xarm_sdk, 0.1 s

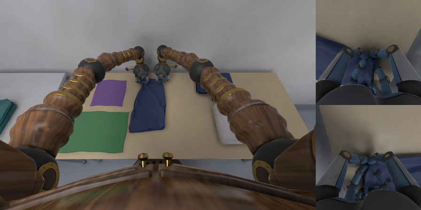R 811 -59 817, -11 0 -99, -74 67 8, 10, tips 0 -15 171, 11 -2 168, 0 14 170, -13 -1 169. L 805 107 817, -11 0 -99, 66 74 -7, 14, tips 0 19 172, 13 1 170, 0 -15 171, -15 2 171. Base. Camera 105 -1 1704, 46 -2 -89, -3 -100 0
right.set_servo_cartesian([811.1, -58.5, 817.2, 175.2, -4.2, -131.6])
right.set_gripper_position(41)
right.move_thumb(0.0, -15.4, 170.7)
right.move_index(10.6, -2.5, 168.1)
right.move_middle(0.0, 13.7, 169.6)
right.move_ring(-12.9, -0.9, 169.2)
left.set_servo_cartesian([804.9, 107.1, 817.4, -175.9, -4.5, 138.0])
left.set_gripper_position(61)
left.move_thumb(0.0, 18.9, 172.1)
left.move_index(13.2, 0.6, 170.4)
left.move_middle(0.5, -14.7, 170.7)
left.move_ring(-14.6, 1.6, 171.1)
base.move(0.0, 0.0, 0.0)

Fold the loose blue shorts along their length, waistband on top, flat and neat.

right.set_servo_cartesian([808.6, -56.6, 816.8, 175.1, -4.2, -131.6])
right.set_gripper_position(0)
right.move_thumb(0.0, -2.4, 163.7)
right.move_index(-7.4, -0.5, 157.1)
right.move_middle(-0.2, -7.4, 156.3)
right.move_ring(8.1, 0.1, 156.2)
left.set_servo_cartesian([803.0, 105.3, 817.6, -175.9, -4.5, 138.0])
left.set_gripper_position(0)
left.move_thumb(0.0, 3.9, 163.1)
left.move_index(-9.8, -0.4, 154.4)
left.move_middle(0.5, 9.3, 154.7)
left.move_ring(9.4, -0.4, 154.1)
